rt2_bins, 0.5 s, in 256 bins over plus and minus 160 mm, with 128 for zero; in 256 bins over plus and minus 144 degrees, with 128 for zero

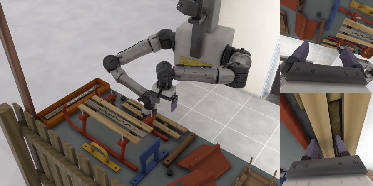R 349 -166 29, 0 0 -100, -99 17 0, 50. L 599 63 436, 0 0 -100, 0 -100 0, 94. Base. Camera 1506 543 1298, -65 -44 -62, -55 84 -2

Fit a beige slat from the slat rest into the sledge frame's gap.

0 128 128 128 128 128 128 190 128 128 128 128 128 128 0 128 128 128
